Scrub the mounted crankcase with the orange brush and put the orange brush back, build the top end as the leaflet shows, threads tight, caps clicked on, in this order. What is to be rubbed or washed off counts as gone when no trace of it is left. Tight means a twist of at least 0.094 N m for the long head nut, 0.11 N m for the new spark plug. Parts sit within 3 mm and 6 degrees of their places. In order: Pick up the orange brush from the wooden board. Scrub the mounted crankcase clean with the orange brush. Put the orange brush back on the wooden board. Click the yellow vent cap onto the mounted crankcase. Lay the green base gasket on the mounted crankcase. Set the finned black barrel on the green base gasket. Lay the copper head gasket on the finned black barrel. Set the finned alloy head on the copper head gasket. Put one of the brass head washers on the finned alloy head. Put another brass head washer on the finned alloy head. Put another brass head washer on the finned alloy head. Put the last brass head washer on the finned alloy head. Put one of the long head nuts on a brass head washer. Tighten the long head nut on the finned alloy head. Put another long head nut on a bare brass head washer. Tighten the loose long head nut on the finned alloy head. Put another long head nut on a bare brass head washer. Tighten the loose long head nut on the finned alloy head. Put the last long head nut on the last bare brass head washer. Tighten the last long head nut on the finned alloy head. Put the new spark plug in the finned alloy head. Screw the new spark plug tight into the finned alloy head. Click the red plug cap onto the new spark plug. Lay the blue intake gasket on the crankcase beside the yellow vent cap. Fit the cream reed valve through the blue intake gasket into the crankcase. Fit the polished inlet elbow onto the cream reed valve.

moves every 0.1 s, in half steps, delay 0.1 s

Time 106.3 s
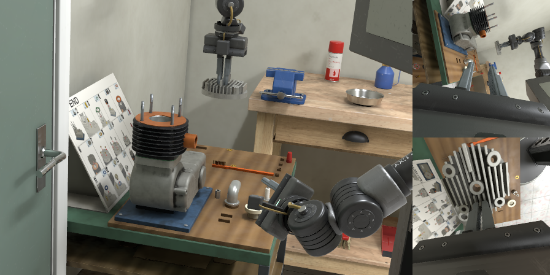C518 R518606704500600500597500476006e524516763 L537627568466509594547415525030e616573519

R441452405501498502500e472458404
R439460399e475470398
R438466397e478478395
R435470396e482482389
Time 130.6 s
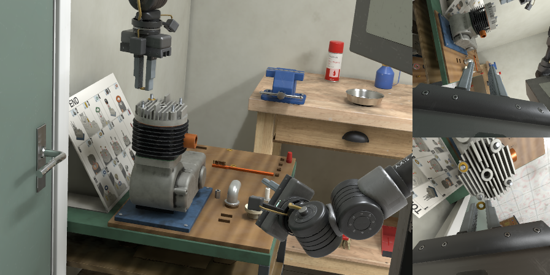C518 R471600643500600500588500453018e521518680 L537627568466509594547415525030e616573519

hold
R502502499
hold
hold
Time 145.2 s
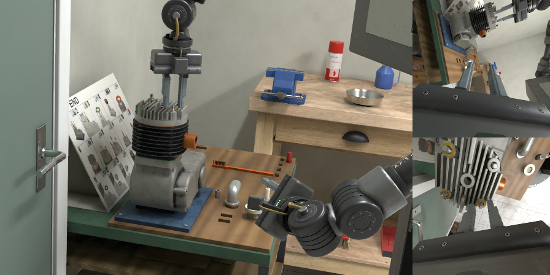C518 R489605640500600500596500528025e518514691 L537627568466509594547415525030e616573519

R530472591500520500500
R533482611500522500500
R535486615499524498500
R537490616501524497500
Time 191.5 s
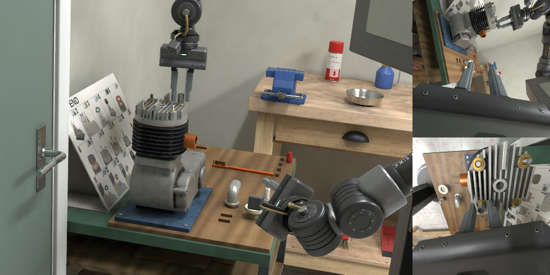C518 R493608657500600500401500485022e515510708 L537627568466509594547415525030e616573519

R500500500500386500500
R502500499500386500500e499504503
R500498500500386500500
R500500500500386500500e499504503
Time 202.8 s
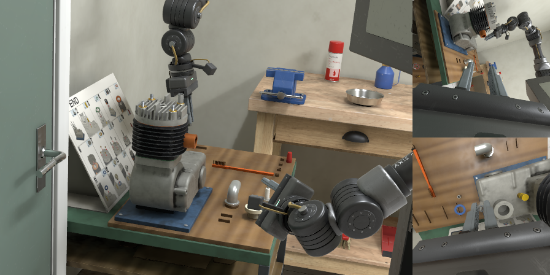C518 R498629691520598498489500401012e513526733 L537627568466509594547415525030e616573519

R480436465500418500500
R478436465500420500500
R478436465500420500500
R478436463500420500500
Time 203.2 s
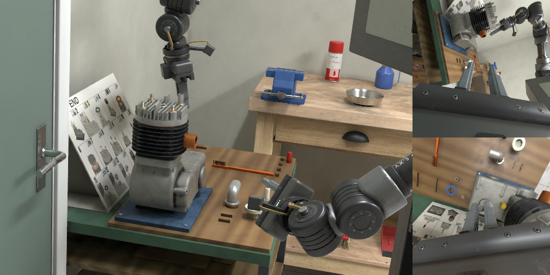C518 R494617684519598508542500409012e513516720 L537627568466509593547415525030e616573519

R477440462500420500500
R475444460500420500500
R472452455500418500500
R468460448500420500500e518472427
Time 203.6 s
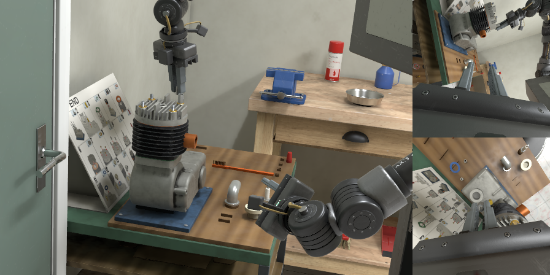C518 R489605676512598517583500444012e516507706 L537627568466509594547415525030e616573519

R466468442501420502500e517484425
R462474439501418502500e516494430
R463480435500418500500e519500431
R462482433500420500500e519506435
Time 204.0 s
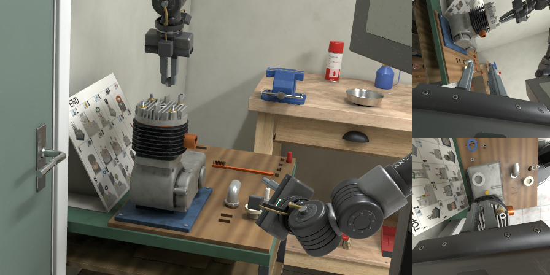C518 R484600667503598521599500488012e518505695 L537627568466509594547415525030e616573519

R461482431500420500500e520508439
R462484433500420500500e518514444
R463486435500424500500e518514451
R467492442498432501500e515512456
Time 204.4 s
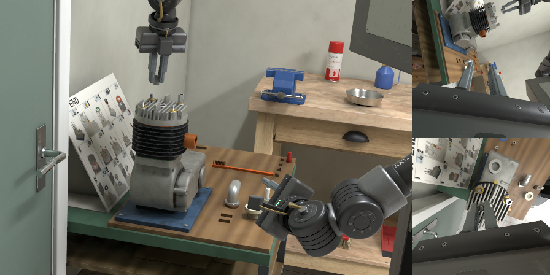C518 R475596652491598519589499547012e523507680 L537627568466509594547415525030e616573519

R474498454499448503500e511512468
R484508470501464502500e506518481
R492516484500480500500e500520494
R496520495
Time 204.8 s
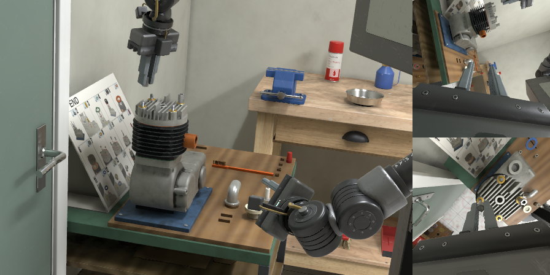C518 R471596643485598515569500572012e525510675 L537627568466509594547415525030e616573519

R498518501
R501512502
hold
hold
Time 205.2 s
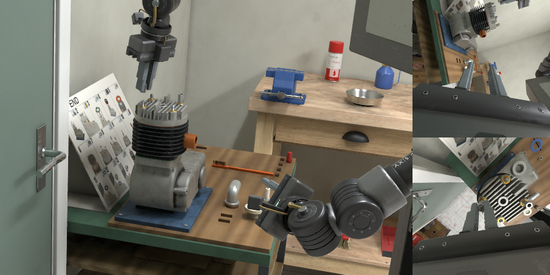C518 R471599643485598514568500574012e524512675 L537627568466509594547415525030e616573519

hold
hold
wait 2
R498508501
R498516501
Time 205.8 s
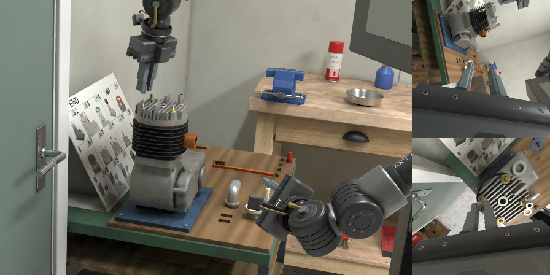C518 R471599643485598514568500574012e524512675 L537627568466509594547415525030e616573519

R500524500498500501500
R500526500
R500524500
R499520503
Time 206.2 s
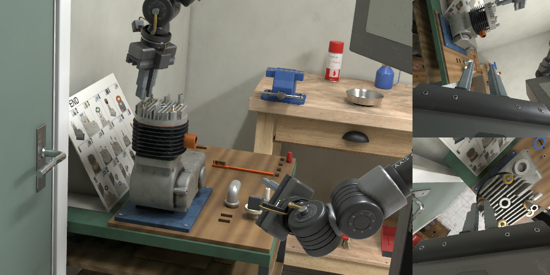C518 R471605643485598514568500574012e523516676 L537627568466509594547415525030e616573519

R500514500
R500508500
R500504500
hold
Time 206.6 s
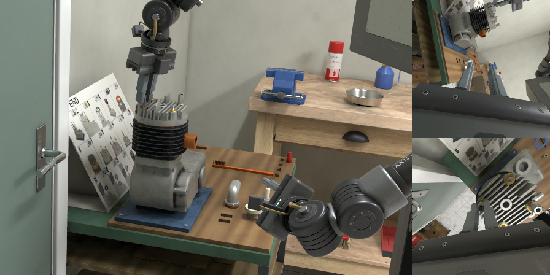C518 R471606643485598514568500574012e523517676 L537627568466509594547415525030e616573519

hold
R498502501500500500516
hold
hold
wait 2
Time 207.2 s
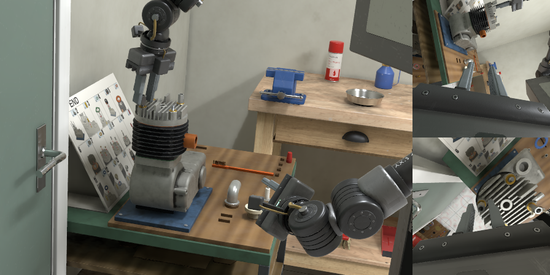C518 R470607643485598514568500574028e523517675 L537627568466509594547415525030e616573519

hold
R504494499
R504482499
R505468496497500499500
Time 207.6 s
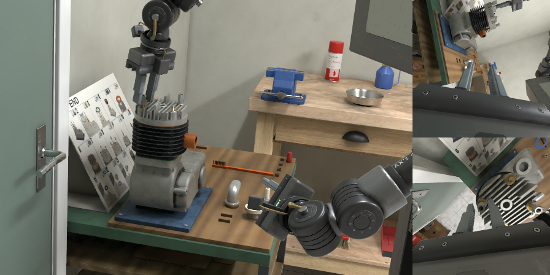C518 R471606643485598514568500574028e523516676 L537627568466509594547415525030e616573519

R505452496493500494500
R502456499486500486500
R497474503478500476500
R494504507478500474500
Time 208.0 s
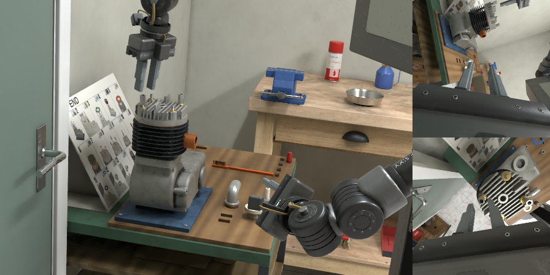C518 R471598643493600506568501573028e522512679 L537627568466509594547416525030e616573519

R496526506
R498536501
R500536500
R502530499
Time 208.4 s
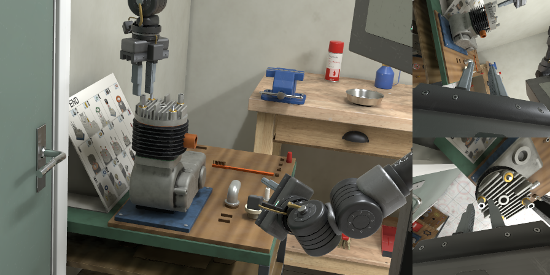C518 R470603643500600500568500573028e521516681 L536627568466509594547415525030e616573519

R502520499
R501512502
R499506503
R498502501500500500472
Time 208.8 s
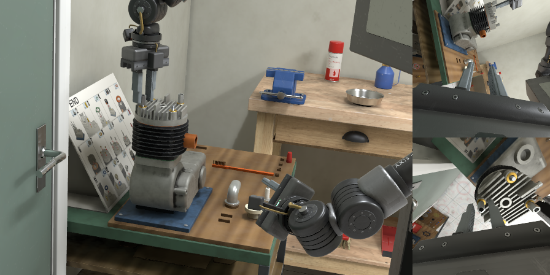C518 R471607643500600500568500573028e521519681 L537627568466509594547415525030e616573519

hold
hold
hold
hold
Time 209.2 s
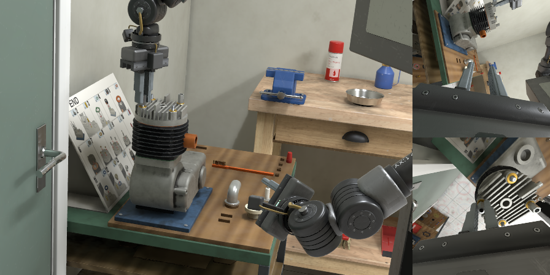C518 R471607643500600500568500573013e521519680 L537627568466509594547415525030e616573519

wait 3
R500502500
hold
hold
R500502500500544500500
R500502500500588500500
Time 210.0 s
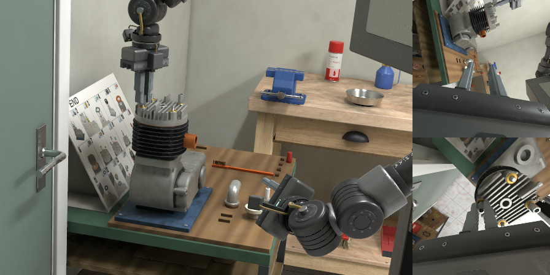C518 R471607643500600500568500573012e521519680 L537627568466509594547415525030e616573519

R499502498500616500500
R499502498498620501500
R499502498500620500500
R500502500500620500500e504516492
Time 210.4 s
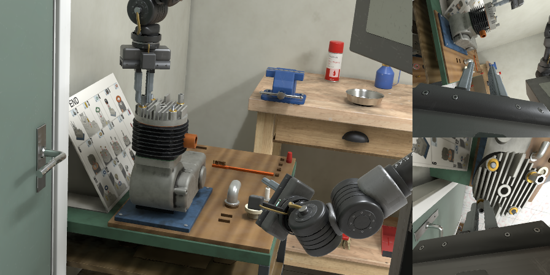C518 R471607643500600500600500507012e521525678 L537627568466509594547415525030e616573519

R500502500500622500500e501506497
R498502501500620500500e500500500
R498502501500620500500e499502498
R498502501501618502500e500502500
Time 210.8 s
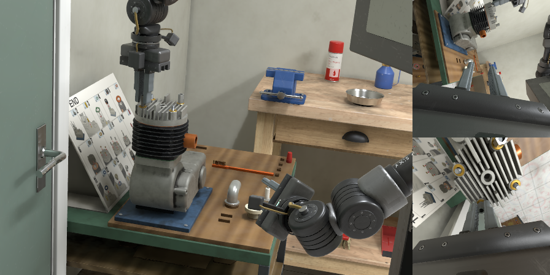C518 R471607643500600500574500433012e521526678 L537627568466509594547416525030e616573519

R498502501501620502500e501502502
R498502501500620500500e500502500
R498502501500620500500e499502498
R498502501500620500500e503504497
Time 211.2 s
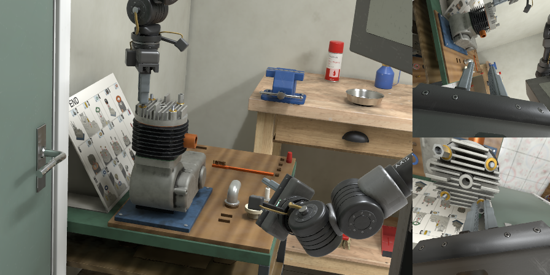C518 R471607643500600500503500400012e521526678 L537627568466509594547415525030e616573519

R498502501500618500500e502502499
R498502501500620500500e501500502
R498502501500620500500e501500502
R498502501500620500500e501500502
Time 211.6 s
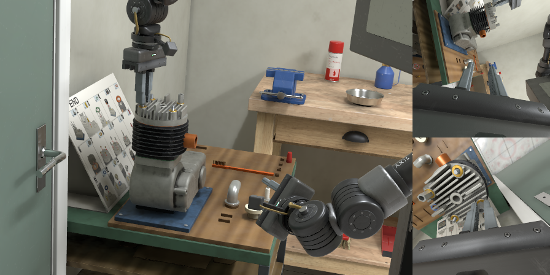C518 R471607643500600500431500428012e521526678 L537627568466509594547415525030e616573519

R498502501500618500500e500502500
R498502501500618500500e498500501
R498504501500620500500e500502500
R498504501500620500500e501500502
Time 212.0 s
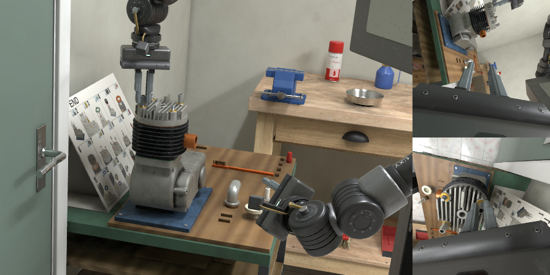C518 R471607643500600500400500499012e521526678 L537627568466509594547415525030e616573519

R500504500500620500500e501502502
R500504500500620500500e501502502
R500504500500620500500e498502501
R500504500500618500500e500502500
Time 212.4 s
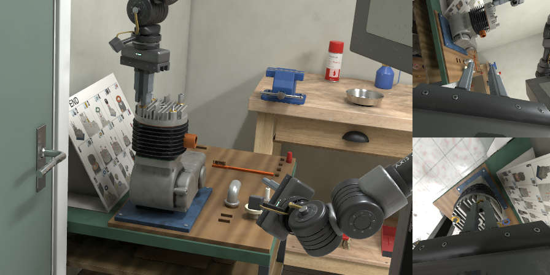C518 R471607643500600500430500571012e521526678 L537627568466509594547415525030e616573519

R500504500500620500500e499504498
R500502500500612500500
R500504500500576500500
R500502500500534500500
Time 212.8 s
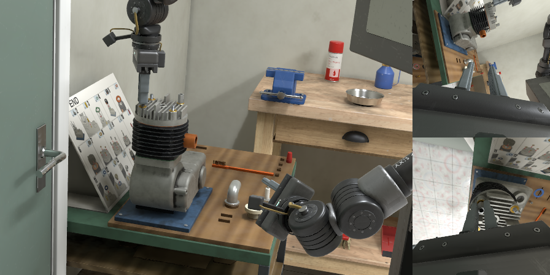C518 R471607643500600500499500600012e522527677 L537627568466509594547415525030e616573519

hold
hold
R500502500500500500510
hold
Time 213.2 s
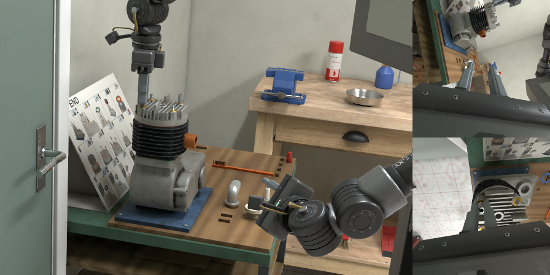C518 R471607643500600500506500600012e522528677 L537627568466509594547415525030e616573519

hold
hold
R500500500500492500500
R500500500500454500500
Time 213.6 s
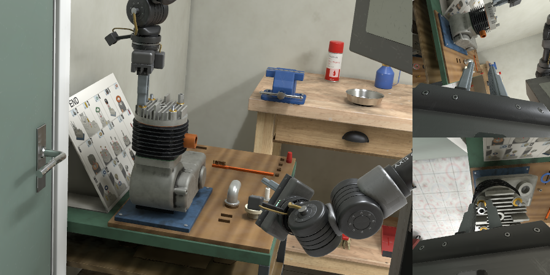C518 R471608643500600500505500600022e522528676 L537627568466509594547415525030e616573519

R500500500500412500500
R501498502500386500500e491468522
R501498502500380500500
R501500502499380498500
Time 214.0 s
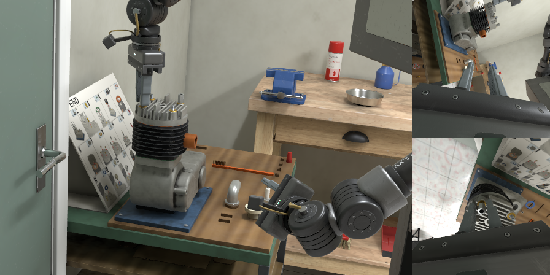C518 R471608643500600500450500587022e521525679 L537627568466509594547415525030e616573519

R500500500499382498500e498490501
R500498500500380500500e500496500
R500498500500380500500e501500497
R500500500500378500500e497502499
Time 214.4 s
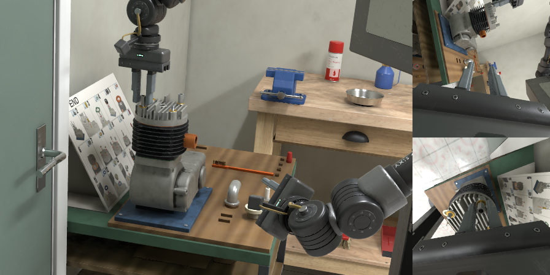C518 R471607643501600500401500514022e521522680 L537627568466509594547415525030e616573519

R500500500500382500500e497502499
R500500500500382500500e499500498
R501500502500380500500e498500501
R500498500500378500500e499502498
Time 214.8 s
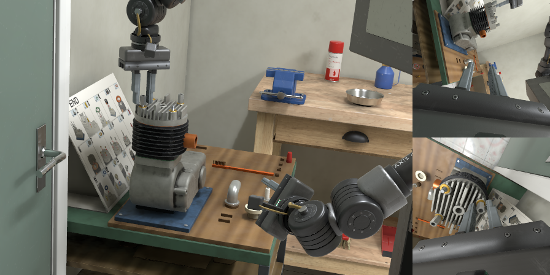C518 R471607643500600500415501448022e521522679 L537627568466509594547415525030e616573519

R500500500500378500500e496500501
R500500500500378500500e500498500
R500500500500378500500e498500501
R500498500500380500500e498500501
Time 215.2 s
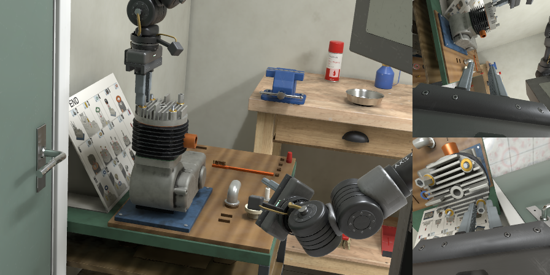C518 R471607643500600500479501402022e521522679 L537627568466509594547415525030e616573519

R500498500500378500500e498500501
R500500500500378500500e500500500
R500500500500380500500e498504501
R500500500500380500500e497500503
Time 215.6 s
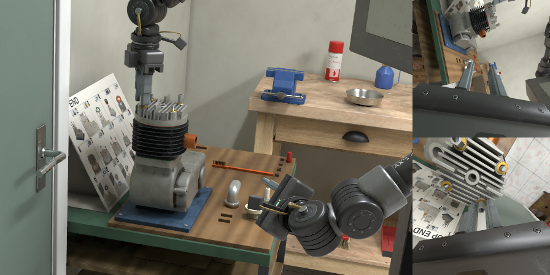C518 R471607643500600501564501423022e521522679 L537627568466509594547415525030e616573519

R501500502500380500500e500498504
R501498502500380500500e498498505
R500498500500380500500e497498503
R500498500499380498500e499502498
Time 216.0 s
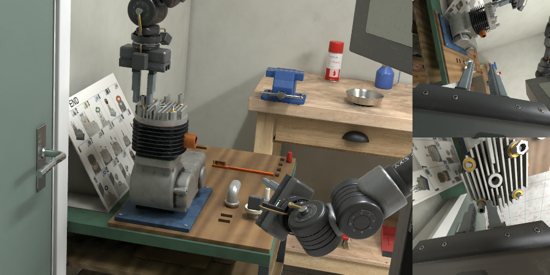C518 R471607643499600500599501483022e521522680 L537627568466509594547415525030e616573519

R500500500499386498500
R500502500500424500500
R500500500500466500500
hold
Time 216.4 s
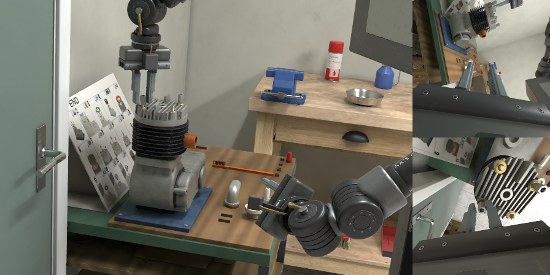C518 R471607643500600500590500544022e521520680 L537627568466509594547415525030e616573519

R501498502500500500478
hold
hold
R500500500
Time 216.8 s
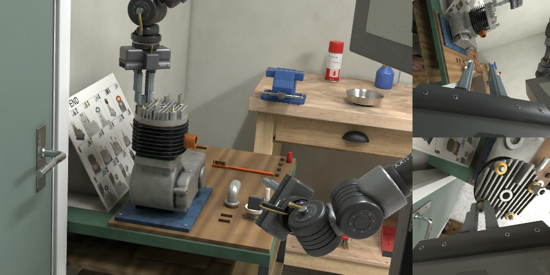C518 R471607643500600500589500546013e521520680 L537627568466509594547415525030e616573519

R500500500500508500500
R500500500500544500500
R498500501500586500500
R498500501500612500500
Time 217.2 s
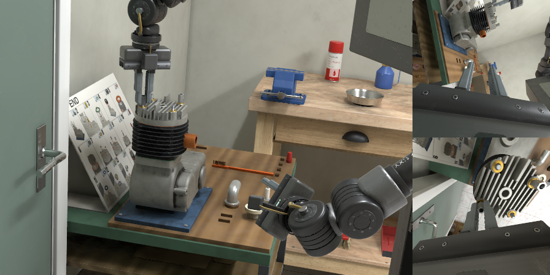C518 R471607643500600500598500520012e521522680 L537627568466509594547415525030e616573519

R498500501500618500500
R500500500500620500500e503518490
R500500500500620500500e502508495
R500500500500618500500e501502497
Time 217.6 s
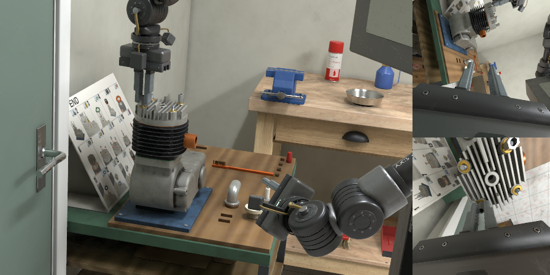C518 R471607643500600500583500445012e521526678 L537627568466509594547415525030e616573519

R500500500500618500500e501502497
R498500501500618500500e501502497
R498500501500620500500e502500499
R498500501500618500500e500500500
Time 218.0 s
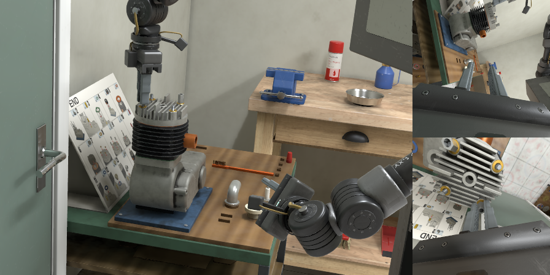C518 R471607643500600500518500402012e521526678 L537627568466509594547415525030e616573519

R498500501500618500500e500500500
R498500501500618500500e502502499
R498500501500618500500e502502499
R498500501500618500500e502502499
